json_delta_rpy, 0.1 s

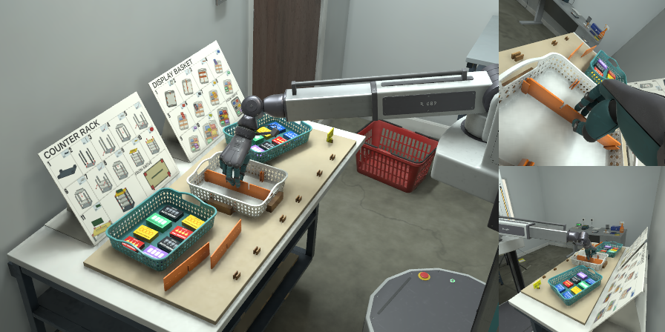R 598 509 61, 0 2 -100, -19 98 2, 13, tips 15 33 122, 24 62 123, 6 62 123, -8 31 78, -18 32 70. Base. Camera -401 1636 1139, 53 -63 -56, -76 -65 1

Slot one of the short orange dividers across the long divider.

{"arm": {"position": {"x": -0.4, "y": -0.3, "z": 16.2}, "grip": 0.15}}
